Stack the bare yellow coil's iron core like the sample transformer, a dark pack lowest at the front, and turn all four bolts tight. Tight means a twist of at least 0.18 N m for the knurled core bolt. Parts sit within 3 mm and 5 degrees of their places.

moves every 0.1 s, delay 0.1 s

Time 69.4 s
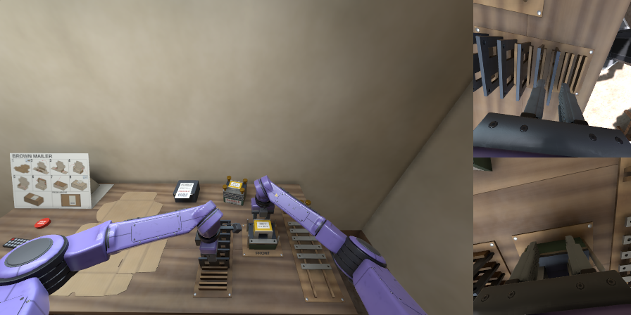C534 R527667365500600500600500501046e580616300 L478654321500600500499500400026e403588284

R517448513500479500482
R531456506500471500500
R544470496500464500500e538481492 L500500500
R554485485500460500500
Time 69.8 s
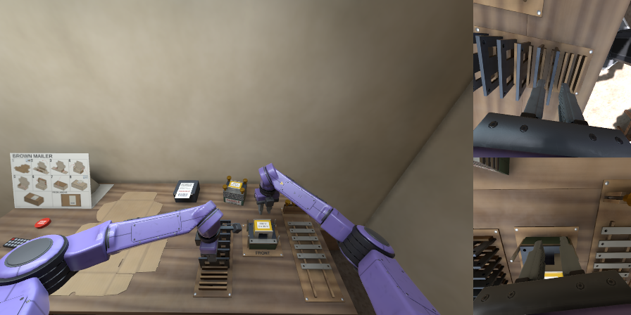C534 R533654368500600500598500521028e584608303 L478654321500600500499500400026e404588284

R559493479500458500500
R559498474500458500500
R558502470499458500500
R555507460499459500500
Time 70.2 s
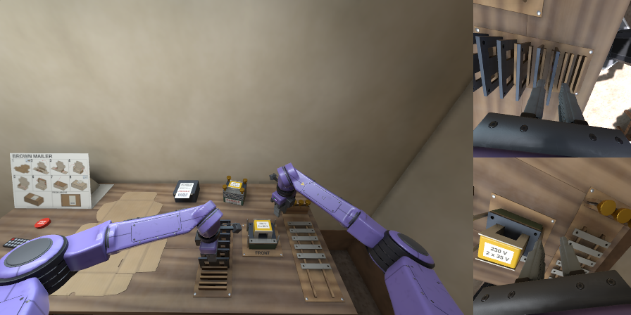C534 R551651362500600501577500564028e602603295 L478654321500600500499500400026e403588284

R552512451499460500500
R549517442499462500500
R546520436499463500500
R544522432499464500500
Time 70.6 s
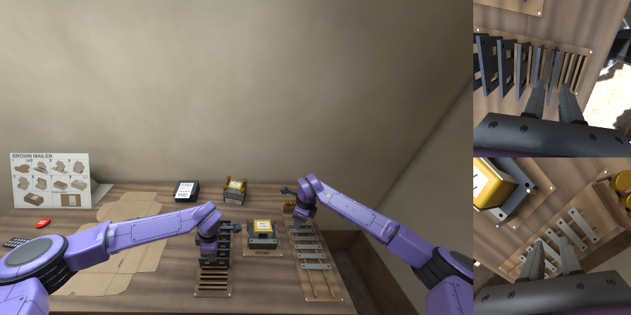C534 R567655347500600501546500589028e618598280 L478654321500600500499500400026e403588284

R541523432499465500500
R537521437499468500500
R532518445499473500500
R524513459499480500500
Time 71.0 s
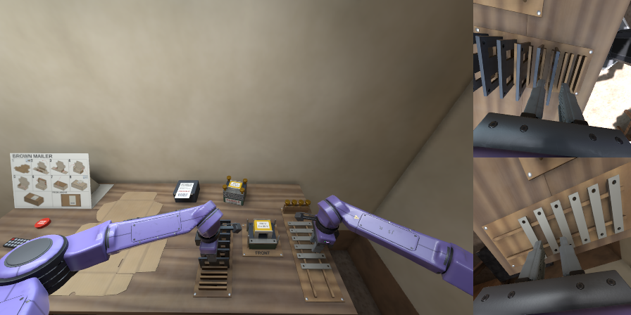C534 R577661330500600500516500599028e627589267 L478654321500600500499500400026e403588284

R517509471500486500500
hold
R505503492
hold
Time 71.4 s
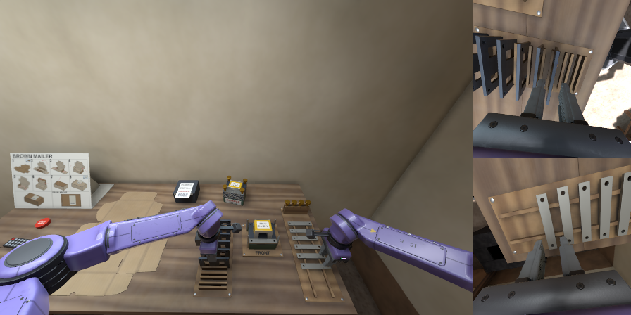C534 R583664321500600501501499600028e630580258 L478654321500600500499500400026e403588284

hold
hold
R512517499 L500512500
R522532499499500500500 L500522500
R524539499 L500529500e504518499
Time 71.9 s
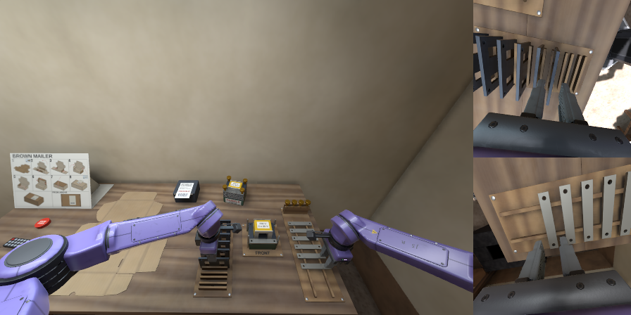C534 R584666321500600500501500600028e630580258 L478655321500600500499500400026e404589284

R519534500 L501527500
R511521500 L501519500
R505511499 L500510499500500500500
L499504499
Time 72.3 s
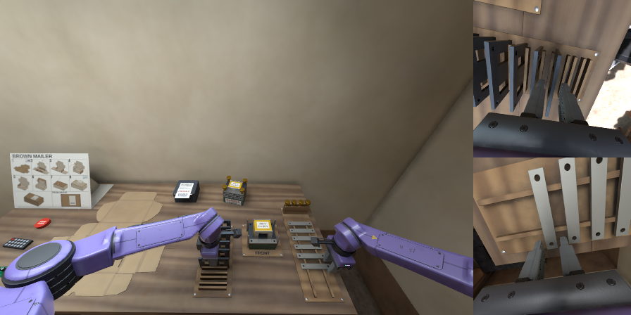C534 R589675320500600499501501600028e630582258 L478662321500600500499500400026e404592284

R501501499501500500472 L499501499500500500474
L500500500
hold
hold
